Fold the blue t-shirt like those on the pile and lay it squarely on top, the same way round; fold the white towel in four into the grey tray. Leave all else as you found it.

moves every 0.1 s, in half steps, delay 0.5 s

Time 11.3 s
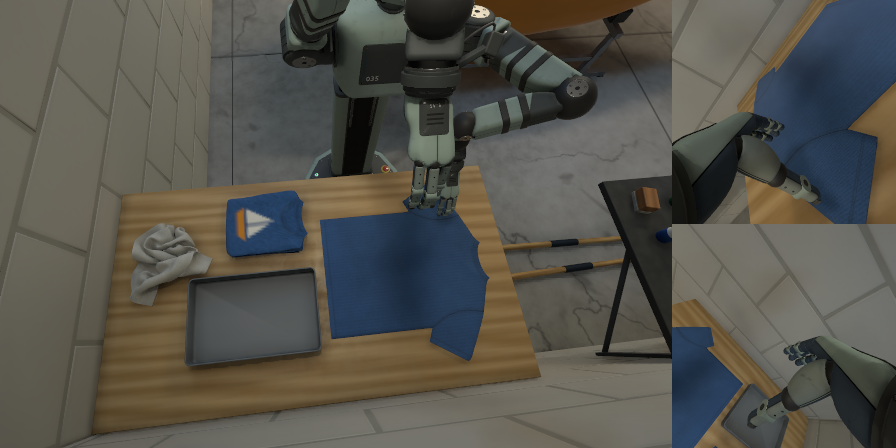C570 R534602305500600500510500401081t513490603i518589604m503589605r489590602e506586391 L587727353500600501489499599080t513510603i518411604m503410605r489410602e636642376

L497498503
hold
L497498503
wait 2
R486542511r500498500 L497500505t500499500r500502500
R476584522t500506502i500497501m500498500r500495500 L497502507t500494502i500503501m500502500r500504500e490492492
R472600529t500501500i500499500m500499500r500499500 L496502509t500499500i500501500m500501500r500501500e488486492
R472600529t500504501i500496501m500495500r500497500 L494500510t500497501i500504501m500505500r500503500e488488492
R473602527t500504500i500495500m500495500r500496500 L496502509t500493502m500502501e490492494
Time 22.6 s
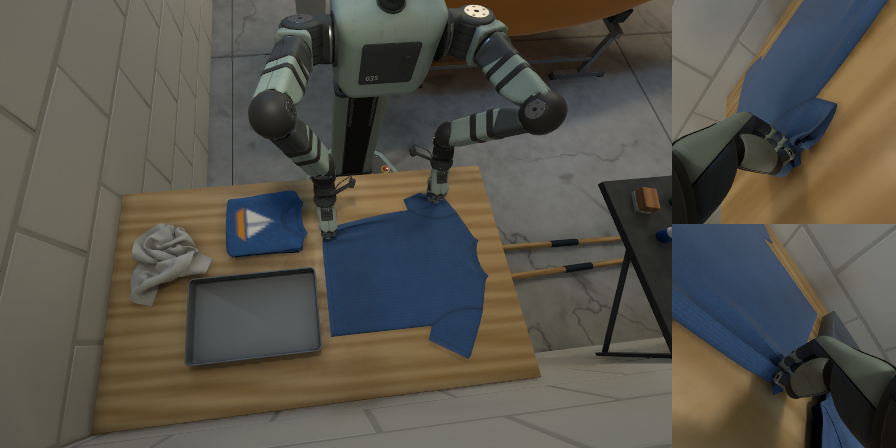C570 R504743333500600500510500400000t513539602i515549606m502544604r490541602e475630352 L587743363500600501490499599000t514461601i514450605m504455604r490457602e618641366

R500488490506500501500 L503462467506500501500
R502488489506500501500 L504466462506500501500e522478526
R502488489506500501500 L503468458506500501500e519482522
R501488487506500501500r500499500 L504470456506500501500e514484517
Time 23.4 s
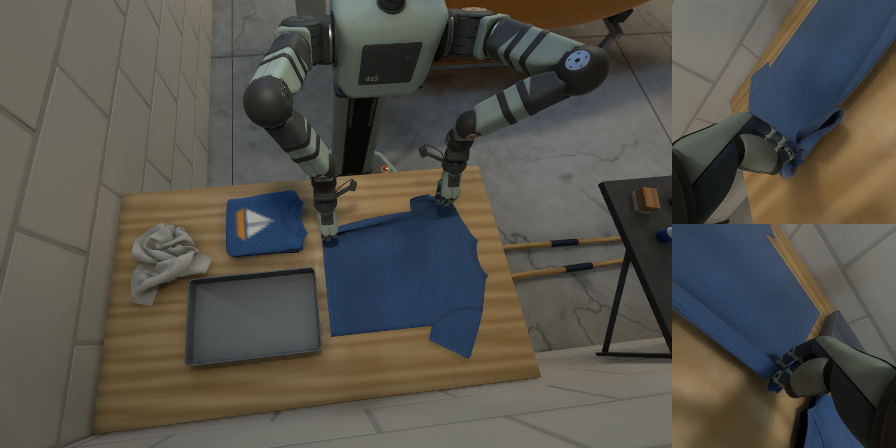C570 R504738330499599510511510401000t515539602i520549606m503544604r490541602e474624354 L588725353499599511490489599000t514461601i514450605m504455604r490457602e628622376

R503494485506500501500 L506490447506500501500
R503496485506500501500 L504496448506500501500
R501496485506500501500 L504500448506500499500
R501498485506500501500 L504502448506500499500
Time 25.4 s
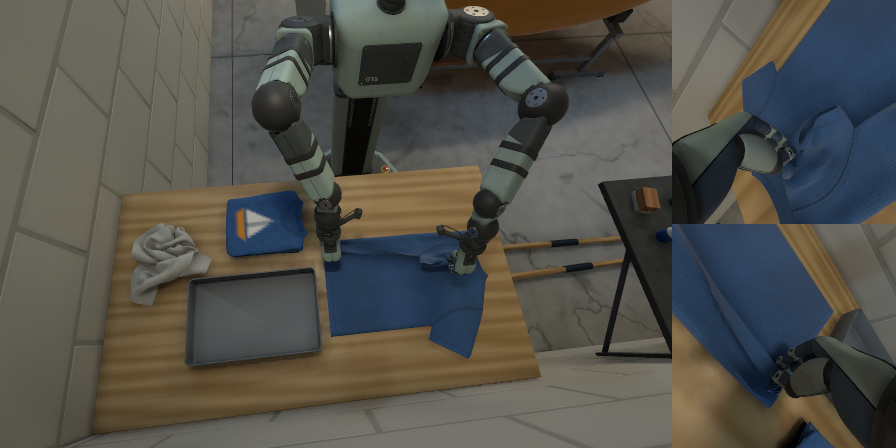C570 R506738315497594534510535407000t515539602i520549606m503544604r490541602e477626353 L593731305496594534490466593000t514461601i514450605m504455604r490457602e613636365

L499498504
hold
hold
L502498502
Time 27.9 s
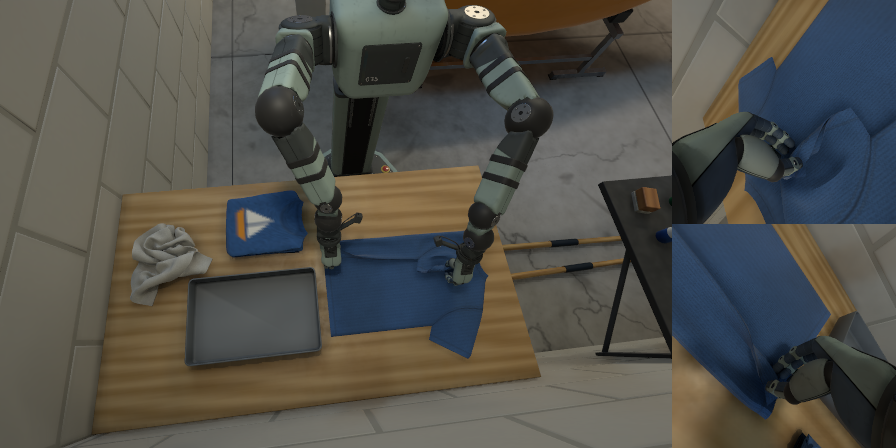C570 R506739312496596529510529405014t512525605i518551605m503553606r490552602e479628352 L594738299497596529490470595016t512476605i518447605m504447605r490447602e610643363

Li500498500
hold
hold
hold
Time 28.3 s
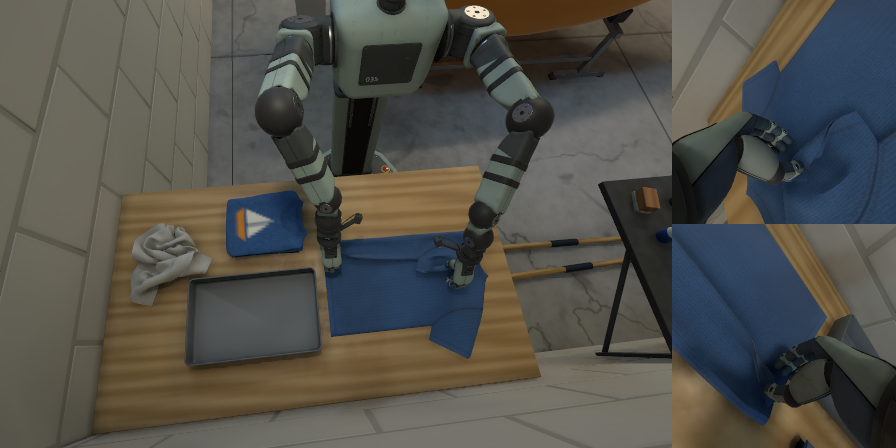C570 R506739310497597526510526404027t512520605i518559605m503559606r490559602e478628352 L594738298497596526490474596029t512481605i518440605m504440605r490439602e610643363

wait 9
R501498494492500500500 L501498496494500499500
R501500485485500497500 L501498487487500499500
R500500484485500497500 L502500483483500498500
R500500482485500497500 L502500483483500498500e506514501
R502500481483500498500 L502500483483500498500e509516502
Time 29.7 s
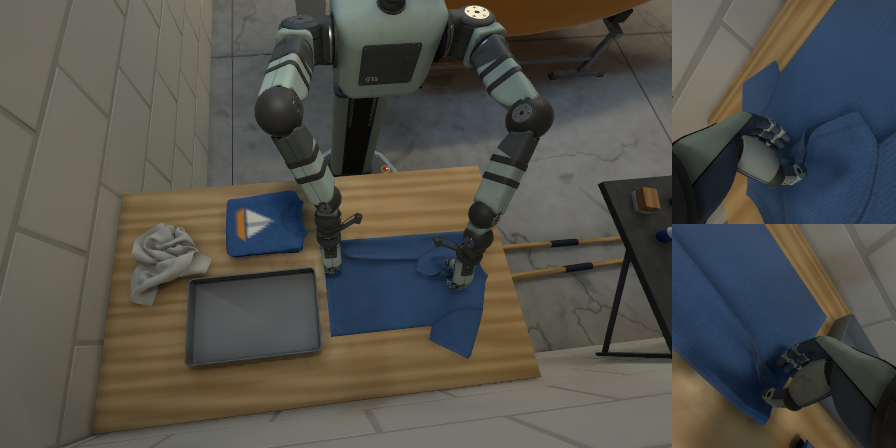C570 R506739310497597526510526404035t512516605i518563606m503564606r490564602e478628352 L594738298497596526490474596036t512485604i518436605m504436605r490436602e610643363

R502502483483500498500 L503502485485500497500e504516501
R502500481487500499500 L502500481487500499500e495516497
R501498477492500500500 L501498477490500500500e489514496
R502498475492500500500 L502498475492500500500
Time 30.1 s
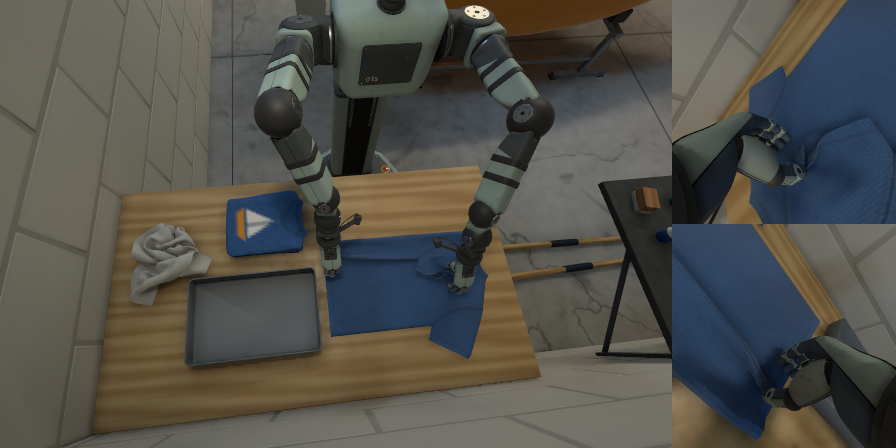C570 R506739307498599517510517402035t512516605i518563606m503564606r490564602e478629352 L594738294498598517489483598036t512485604i518436605m504436605r490436602e611643363

R503500477491500498500 L503500477491500498500
R503498477491500498500 L503498477491500498500
R501496479492500500500t501501500i500499500m500498500r500499500 L501496479492500500500t501499500i500501500m500502500r500502500
R503478485 L501480485t501495500i500502500m500501500r500505500
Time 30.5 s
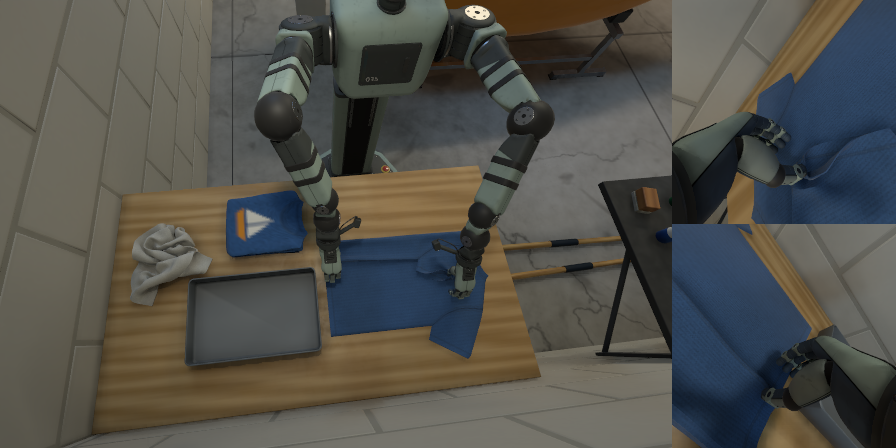C570 R507740302499600507510507401035t512516605i518563606m503564606r490564602e478630352 L595739290499600507489493599036t512485604i518436605m504436605r490436602e612645364

R504460491t500503500i500498500 L501464494t500498500i500501500m500501500r500501500
R503450497t500504500i500498500r500498500 L502454498t500499500r500503500
R502452500t500508498i500496499m500498499 L500456498t500493499i500504500m500503500r500504500
R502470500t500501500i500499500m500498500 L500472500t500499500i500501500m500501500r500501500
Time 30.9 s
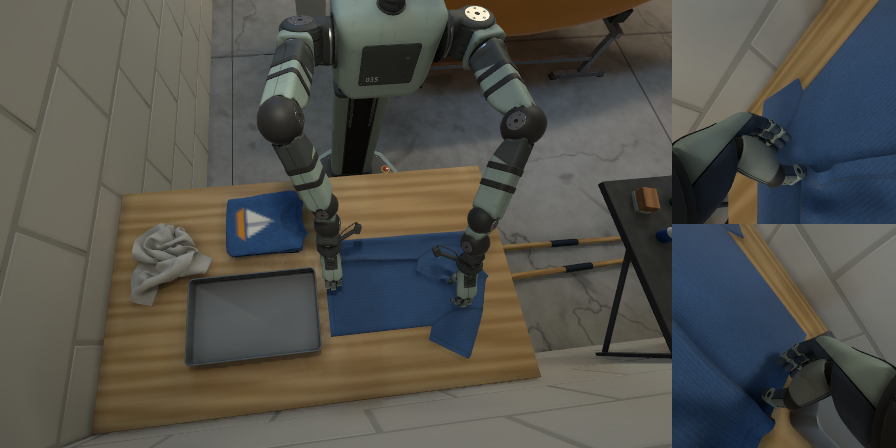C570 R507740296500600501510501401035t512516605i518563606m503564606r490564602e478633351 L595739284500600502489498599036t512485604i518436605m504436605r490436602e610648363

Lt500498500i500501500m500501500
Lt500503500m500501500
Rt500498500 Lt500502500i500501500
hold
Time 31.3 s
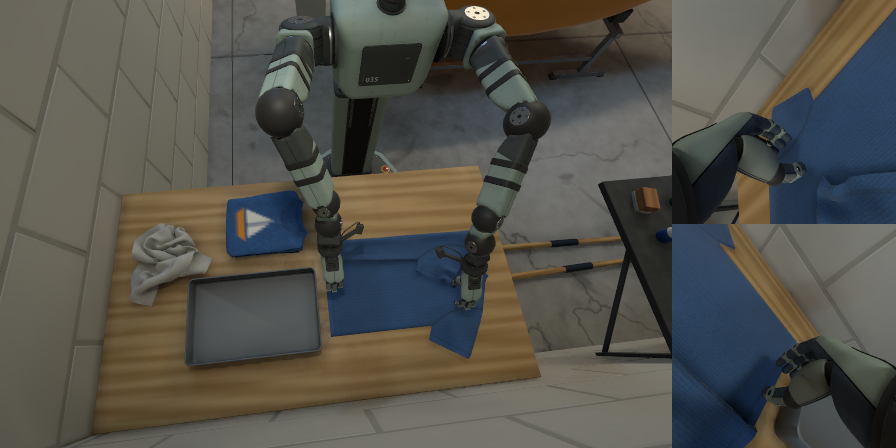C570 R508732294500600500511500401030t513519605i518561606m503562605r490562602e478628352 L595732282500600500489500599032t513482605i518438605m504437605r490439602e610645363

B506500500
B516500500
R500500498 B526500500
B535500500
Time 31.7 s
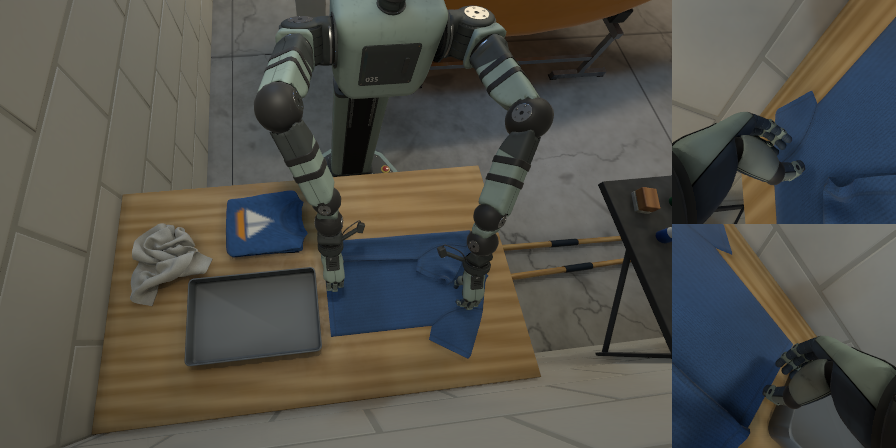C570 R508730293500600500511500401028t512520605i518560605m503560605r490561602e478626353 L595730281500600500489500599028t513480604i518439605m504439605r490440602e610643363

B541500500
B544500500
B543500500
B540500500
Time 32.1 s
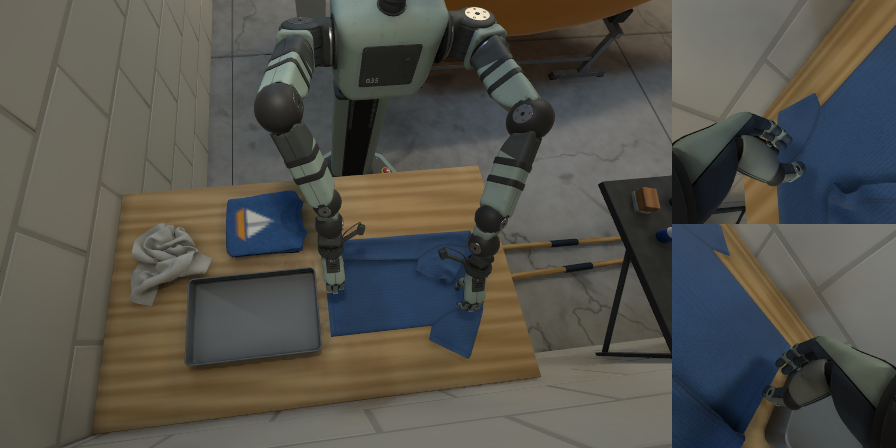C570 R508729290500600499511499401029t512519604i518560606m503560605r490561602e479626350 L596729278500600500489500599028t513481604i518440605m504440605r490440602e610643360

B534500500
B525500500
B514500500
hold
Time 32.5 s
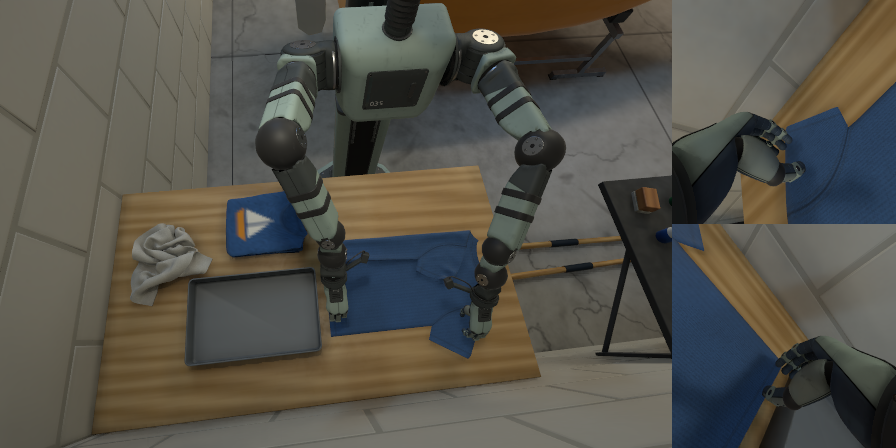C570 R510730271500600500511500401029t512519604i518560606m503560605r490561602e481626334 L598730259500600500489500599028t513481604i518440605m504440605r490440602e612643344

hold
hold
hold
hold
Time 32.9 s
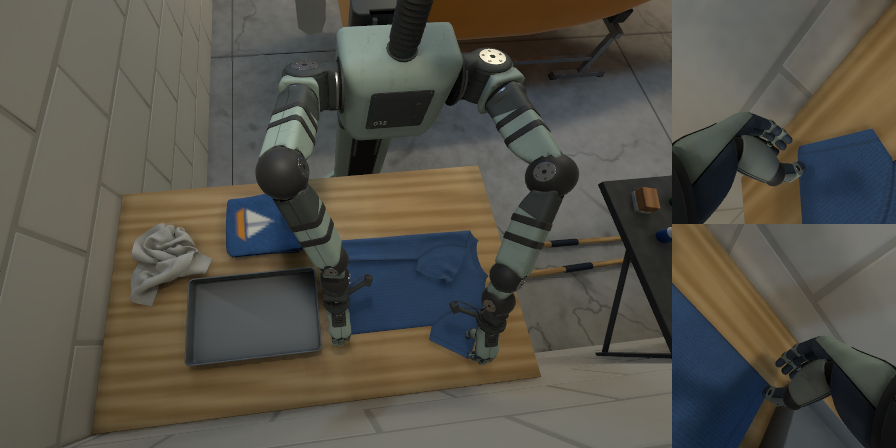C570 R512730258500600500511500401029t512519604i518560606m503560605r490561602e482625319 L599730246500600501489499599028t513481604i518440605m504440605r490440602e614642329

L500502498
hold
hold
hold
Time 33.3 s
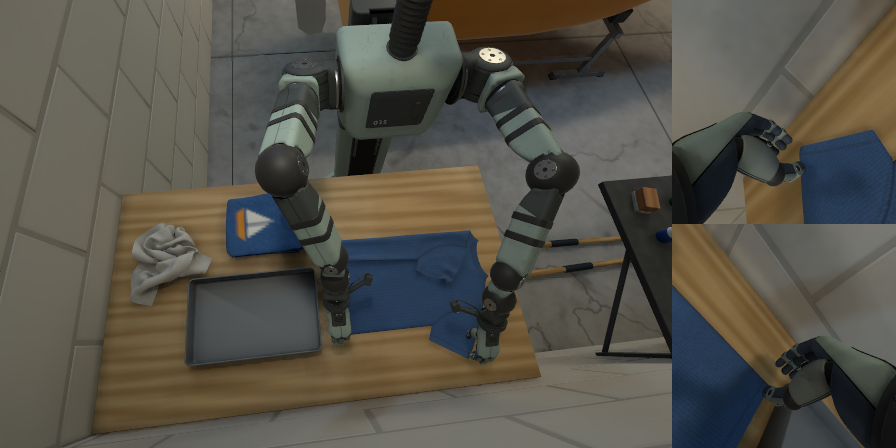C570 R512729259500600499511499401029t512519604i518560606m503560605r490561602e482625318 L599729247500600500489500599028t513481604i518440605m504440605r490440602e614642329

hold
R498514502 L500514502
R499530504 L500530500
R499538504 L502538500
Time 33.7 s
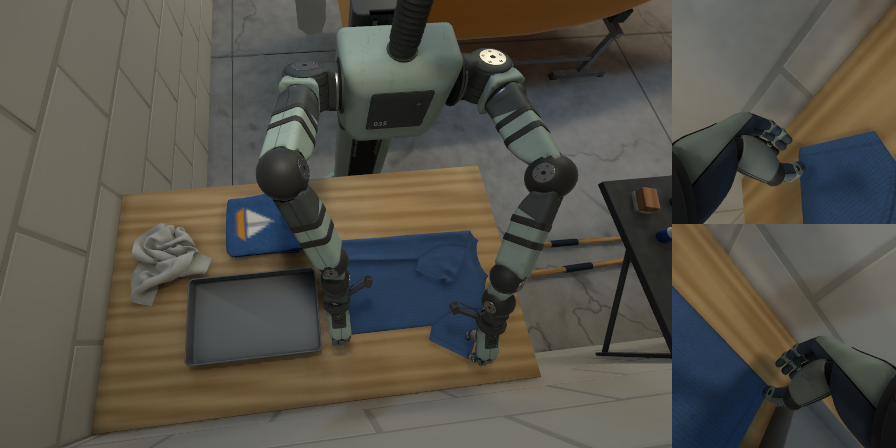C570 R512730258500600500511500401029t512519604i518560606m503560605r490561602e482626318 L599730246500600500489500599028t513481604i518440605m504440605r490440602e614643328

R499538506 L502536502
R499536506 L501534504
R499532506 L500532502
R499520504 L500520502
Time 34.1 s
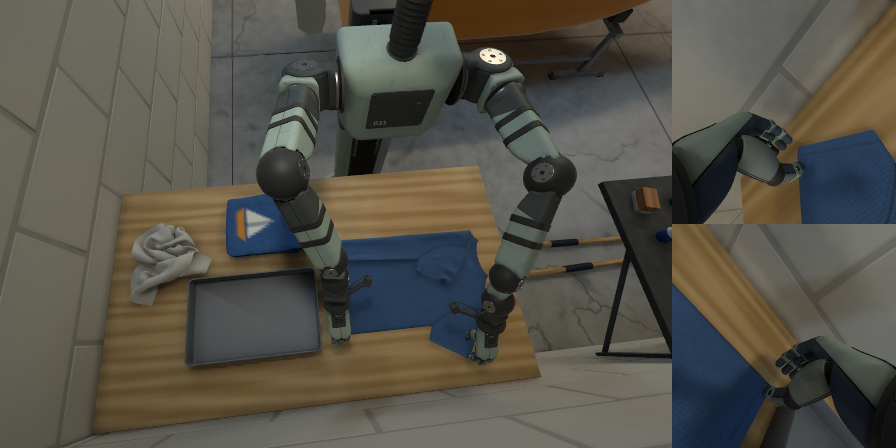C570 R512732259500600500510500401029t512519604i518560606m503560605r490561602e482626318 L599732247500600500489500599028t513481604i518440605m504440605r490440602e614643328

hold
hold
hold
hold
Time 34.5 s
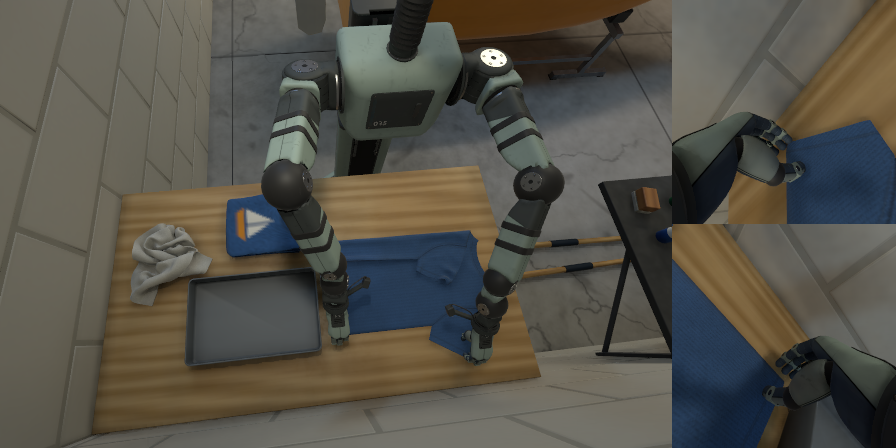C570 R512740260500600500511500401029t512519604i518560606m503560605r490561602e483633316 L599740246500600500490500599028t513481604i518440605m504440605r490440602e612650327

hold
hold
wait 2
R498502502 L499502504
R498504502 L499504504
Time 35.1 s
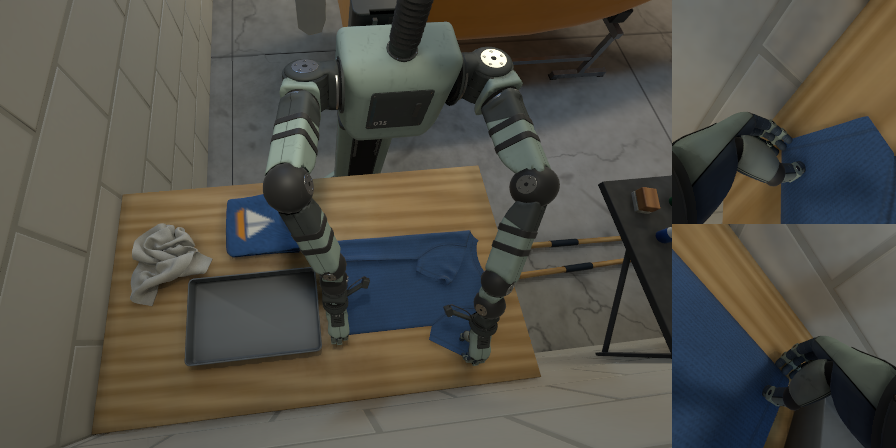C570 R511742260500600500511500401029t512519604i518560606m503560605r490561602e484635316 L599742246500600500490500599028t513481604i518440605m504440605r490440602e611652327

R500506502 L500506502
R500506502 L500506502
R500506502 L499506504
R500506502 L499508504i500499500
R500506502
R500508502 Li500498500
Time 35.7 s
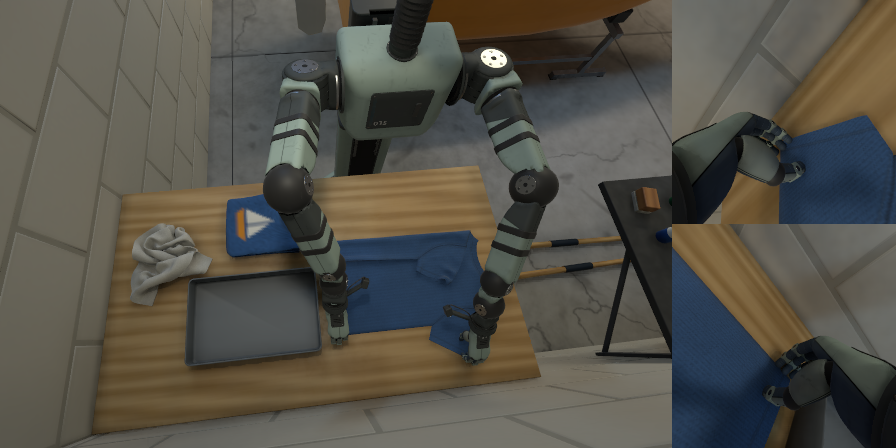C570 R511742260500600500511500401029t512519604i518560606m503560605r490561602e484635316 L599742246500600500489500599028t513481604i518440605m504440605r490440602e611653327

Rm500501500 Li500498501
R499506504502500500500i500499500m500499500r500497500 Lr500502500
Rt501506499i500496499m500498499r500493500 L499508506t501493499i500503500m500502500r500506500
R499506506t502515497i499491498m500495499 L500508508t502483496i500508498m500505499
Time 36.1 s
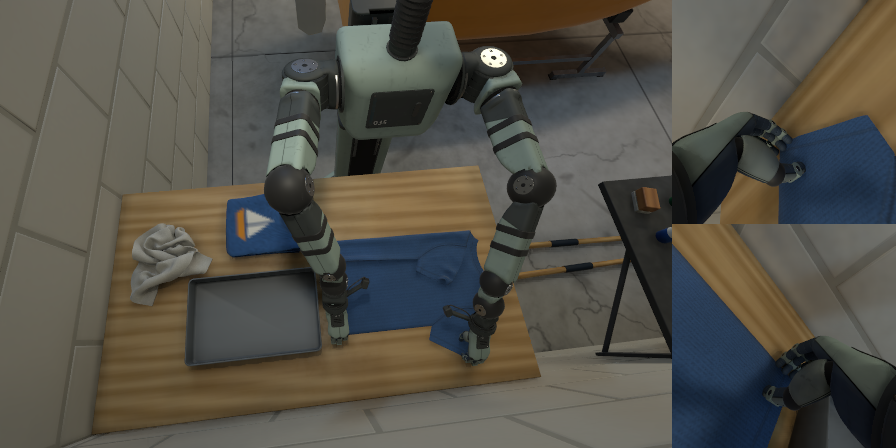C570 R511743260500600499511499401029t512519604i518560606m503560605r490561602e484636315 L599743246500600499489501599028t512482604i518441605m504441605r490440602e610654327

Rt503524493i499486496m501493498 L500506510t503473491i500514496m500508498
R499506506t503527490i499485496m501492498r500497500 L500506510t503474489i500516495m500509497r500503500
R497504507i500488496m500493498r500497500 L500504508t502483492m500507498r500503500
R498502511i500490497m500494499r500496500 L498504511t501489495i499510497m500505499r500504500
Rt501511495m500495499r500496500 L498504511t501493498r500504500
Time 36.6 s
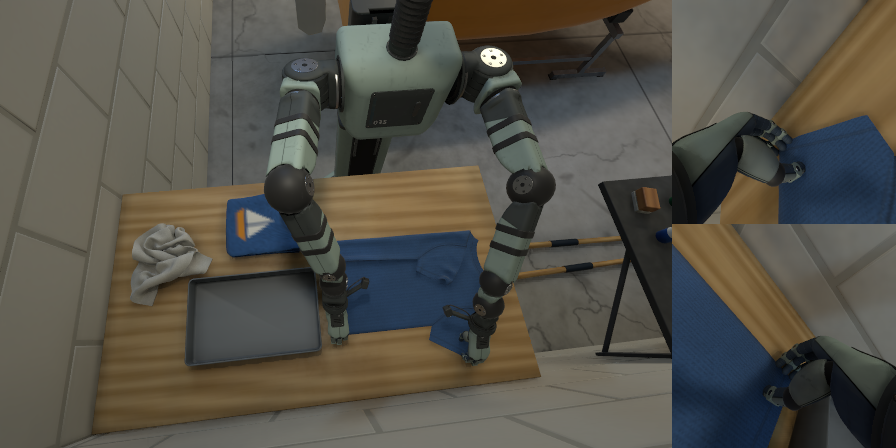C570 R511743260500600500510500401028t512519604i518559605m503559605r490558602e484637315 L599743246500600499489501599027t512481604i517441605m504441605r490441602e610654327

R500504508t501512494i500488496m500495499r500496500 L500506510t502493498i499511497m500503500
R500506508t501512495m500495499r500497500 L500506508m500503500r500504500
R500506508t501514493i499487495m500494498r500497500 L500506510t502491496i500512496m500504500
R500506508 L500508510t502492497i500511496r500504500
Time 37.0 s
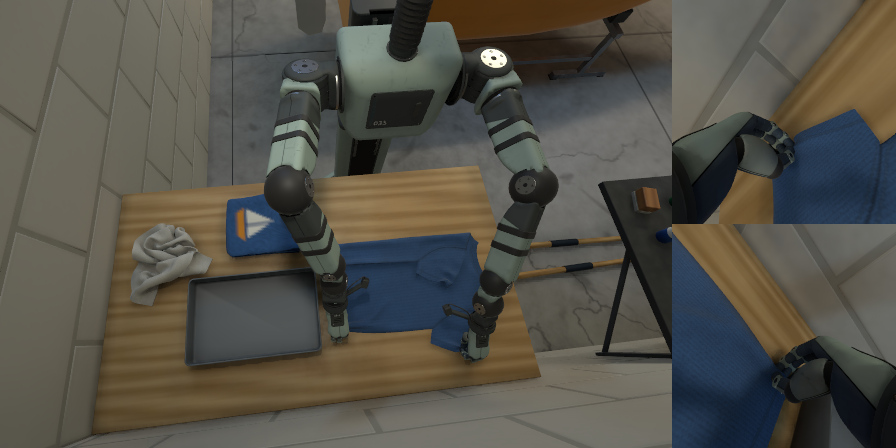C570 R511744260500600500511500401000t514538600i517550603m504551603r490553602e484636315 L599743247500600500489500599000t514459597i518450603m504450602r490447602e611653327

R498508509t501516492i499485494m500495498r500498500 L500508510t502490495i500512495m500504499
R498506509 L498508511t502491496i499511496m500504499r500503500
R496506511m501495499 L498506511t503488494i499511496m500505499
R498508511t502517491i499484494m501495498r500499500 L498506511t503488493m500505498
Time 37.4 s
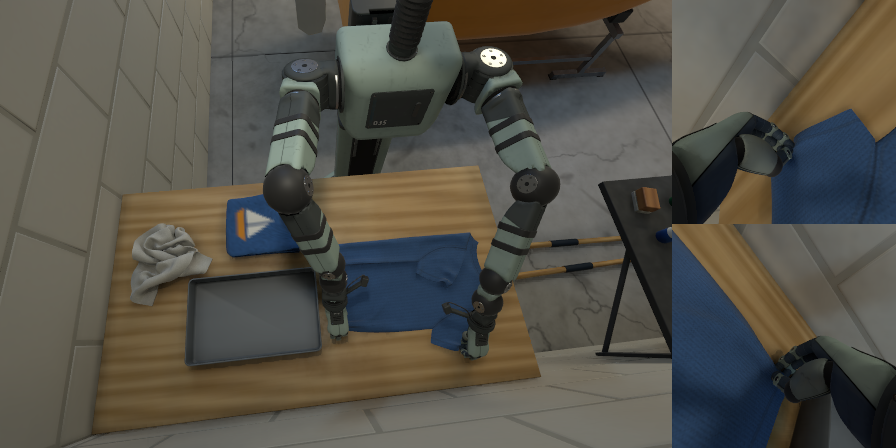C570 R511744261500600500510500401000t514538600i518549604m503549603r490549602e484636315 L599743247500600499489501599000t513457598i517451603m504453602r490450602e612653327

R500500502500500500500m501494498 L500500502500500500500t500512506i500495502m500498502r500502500
R500500500i498483494 L500500500t501509506i500499502m500501502r500505500
Rr500499500 Lt501508505i500501501m500502501r500506500
Rt502518490i499483493 Lt501503503m500504501
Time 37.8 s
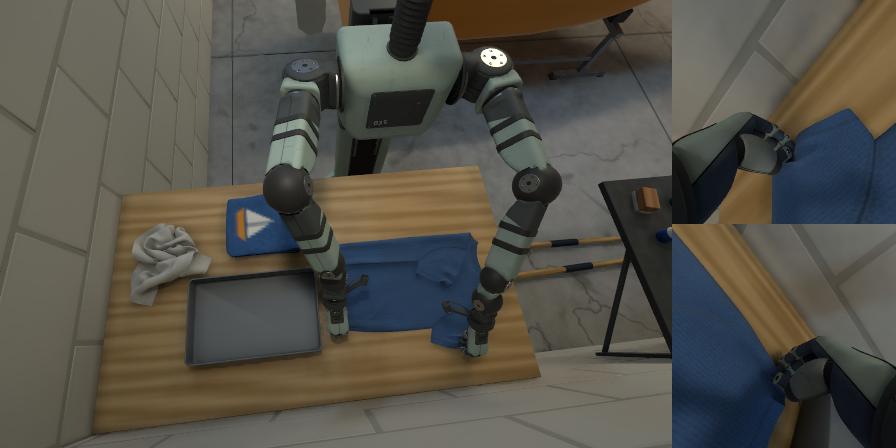C570 R511744262500600499510499401000t515539600i518550604m503547603r490546602e483636315 L599743248500600499489501599000t513456598i518455603m503455603r490455602e612652328

Rm500494498r500498500 Lt501498501i500504500m500505500
Ri501482493 Lt501497500i500504500m500505500
Rt502519490 Lt501496500i500505500
Rm500494497 Li499506498
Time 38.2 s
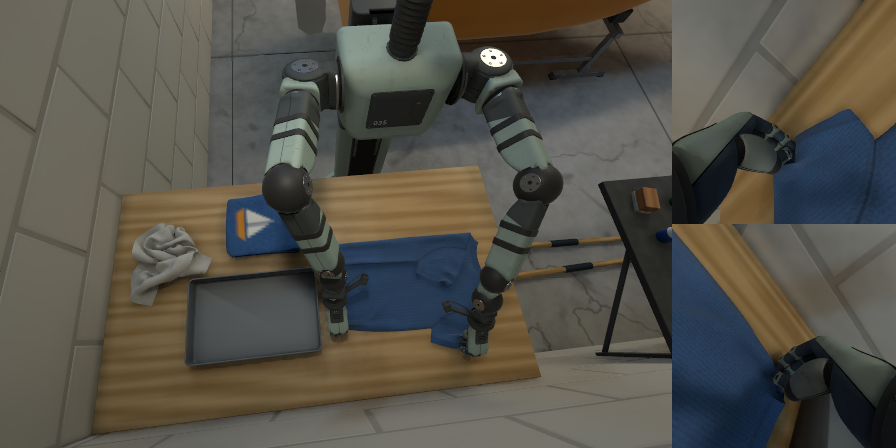C570 R511744262500600499510499401000t515538601i518549605m504546604r490545602e483636316 L599743248500600499489501599000t512460602i518454605m503455604r490457603e613652328

Rt501520490r500499500 Lt501492497m501503498
Ri498482492m500494497 Lt503477491i498513495m501508497
Rt501521489 Lt505467483i498518491m502510495
R500502502m501494497r500499500 Lt506466482i498519490
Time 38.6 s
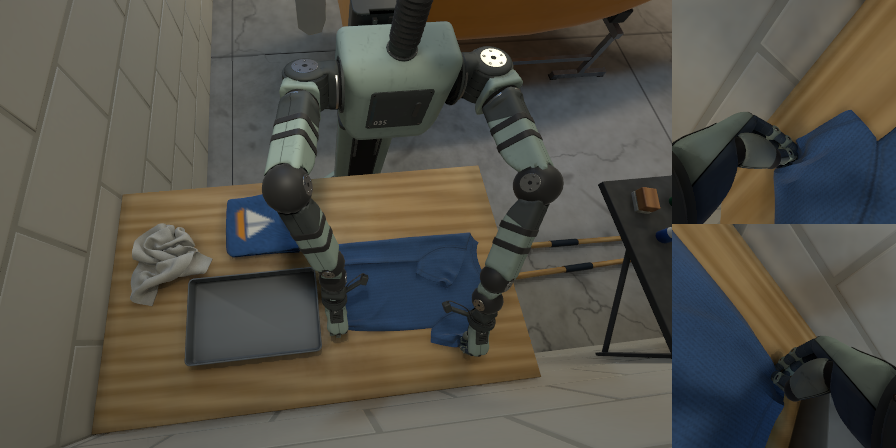C570 R511743262500600499510499401000t515538601i518549605m504545604r490544602e483636316 L599742248500600499489501599000t512463605i518456606m503459606r490462603e613652328

Ri501481492
hold
Lt506472484
Rm500493497
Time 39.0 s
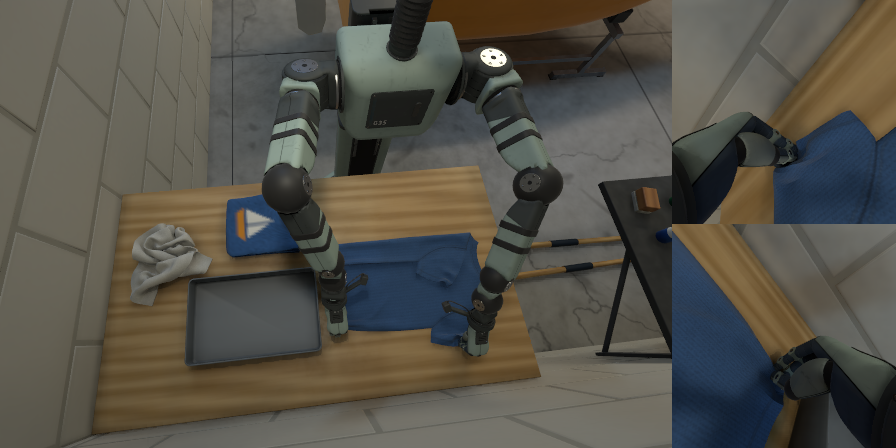C570 R511743262500600499510499401000t515538601i518549605m503544604r490543602e483636316 L599743248500600499489501599000t511463605i518459605m503462605r490462602e613652328

Rr500499500
hold
Rt501520489
L499500504
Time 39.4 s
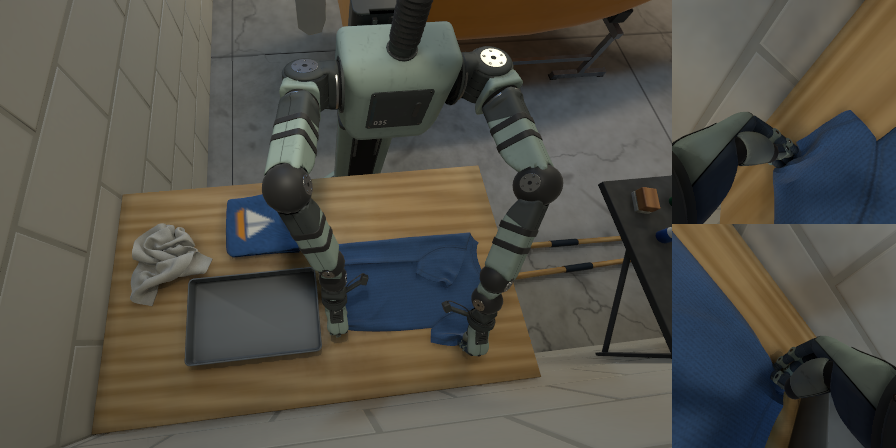C570 R511743262500600499510499401000t515539601i522548605m504544604r490542602e483635316 L599743248500600499489501599000t511457603i518459605m502463605r490462602e613652328

L498490502
Rt501521489 L498480500502500500500
Ri492485493 L498472498
L496474499t506475486i498517491
Rt502521488i493484493m501492496r500499500 L496482501t504486493i499509496m501502497r499496500
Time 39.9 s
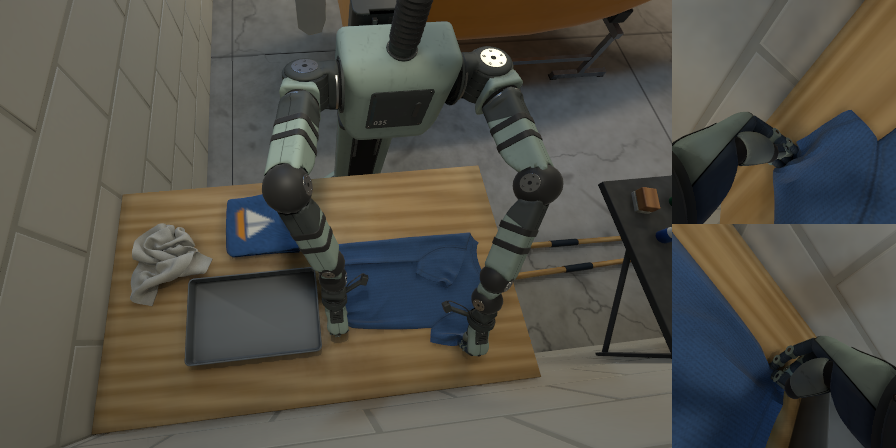C570 R511743262500600499510499401000t515539601i524545605m503544604r490541602e483636316 L599743248500600499489501599000t511456603i518459605m502463605r490462602e613652328

Ri495482492 L497492505t502498499i499505498m501499499r500497500
Rt503520488i497481491 Lt502510501i500496500m501493500r500495499
Ri498480491 L497496503t501507502i499501500m500497501r500498500
L497496503t501510501i500499499m500495500r500496500
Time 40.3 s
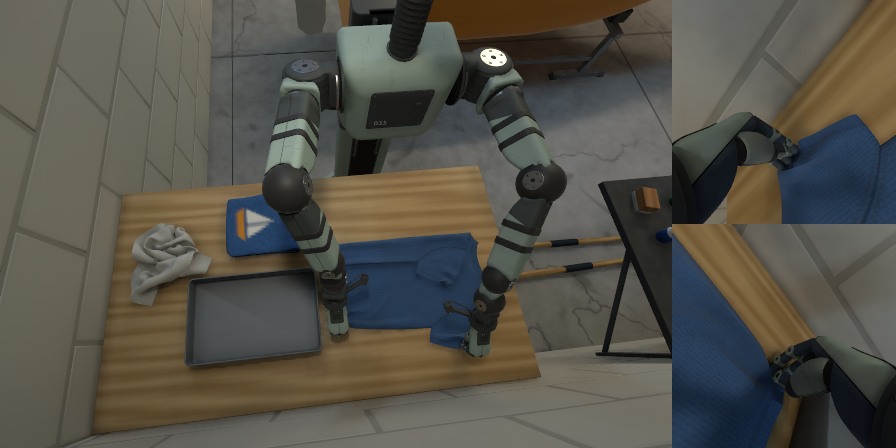C570 R511743262500600499510499401000t514540602i522546605m503545604r490541602e483635316 L599739248500600500489500599000t511456603i518459605m502463605r490462602e613649328

L497496505t501508502i499501499m500496501
L497496505t501510502i500496500m500493501r500495500
Rt503521488 Lt501513502i500494500m500491501r500493500
Rr500499500 Lt501514501i500489500m500489501r500490500
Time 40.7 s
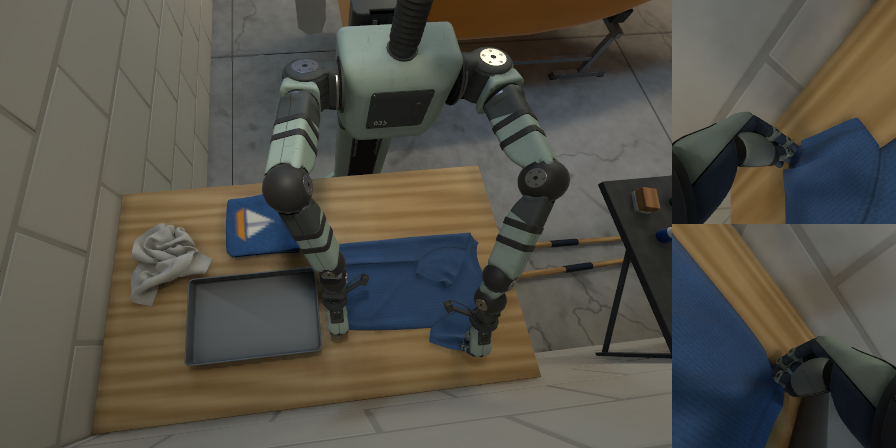C570 R511743262500600499510499401000t514541602i519547606m503545605r490540602e483635316 L598737248500600500489500599000t512458603i518455606m503460604r490458602e613647328

L498498502502502500500t500513500i500487500m500489500r500490500
Lt500512500i499490498m500488500r500489500
L500498502500500500500t500512500i500486499m500487500r500488500
Lt500510500i500488499m500489500r500490500
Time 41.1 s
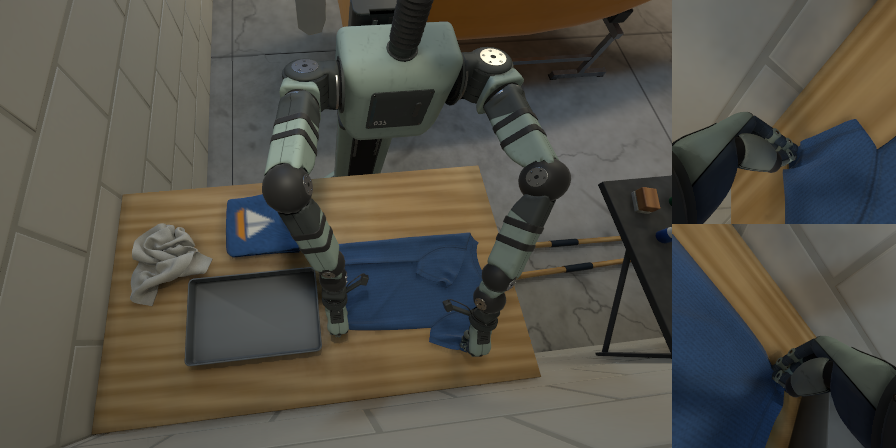C570 R511743262500600499510499401000t514541602i519547606m503545605r490540602e483635316 L598737248500600500489500599000t512462603i518456606m503458604r489455602e613646328

Li500491500r500493500
hold
hold
L499508506498500500500
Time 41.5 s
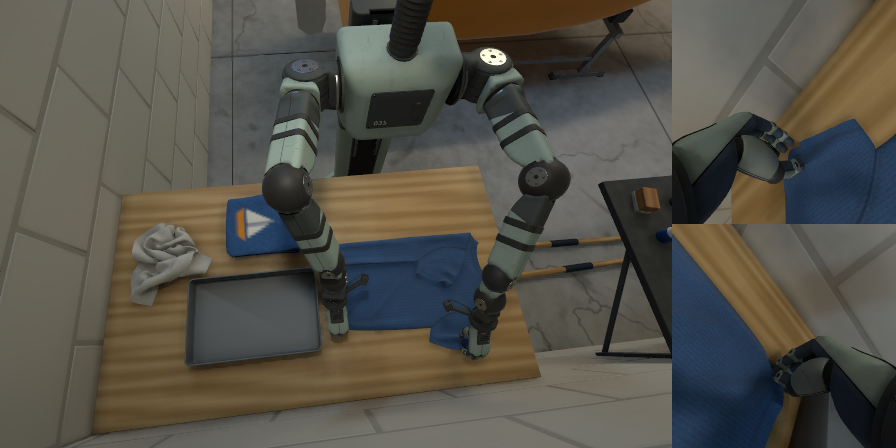C570 R511743262500600499510499401000t514541602i519547606m503545605r490539602e483635316 L597736249500600501490499599024t512480605i518444606m503443605r489442602e613646328

L500516510496500499500
L503522512494500499500
L504518509494498499500
L502512508
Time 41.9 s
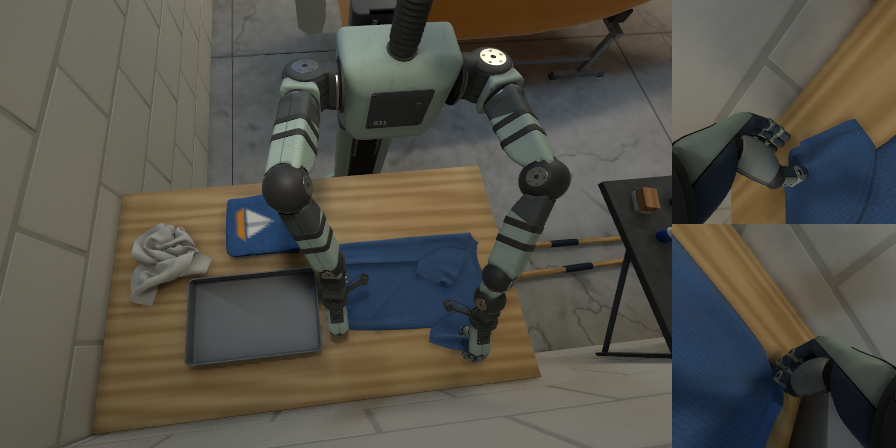C570 R511743262500600499510499401000t514541602i519547606m503545605r490539602e483635316 L598736249500600501490499599041t512488605i518433605m503434605r489433602e613646328

hold
L500500502
hold
hold
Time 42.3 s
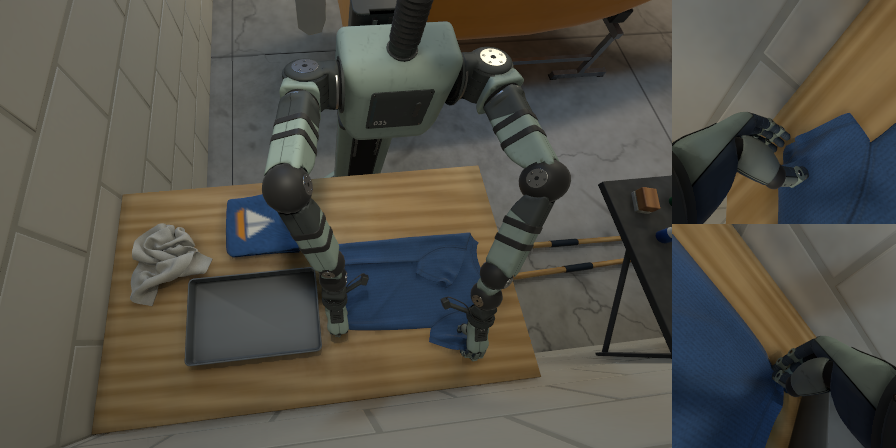C570 R511743262500600499510499401000t514541602i519547606m503545605r490539602e483635316 L598740250500600497490503599042t512488605i517433605m503434605r489433602e614648328

L500502502
L500504502
L498506502
L498506500
L500508500
L500508502
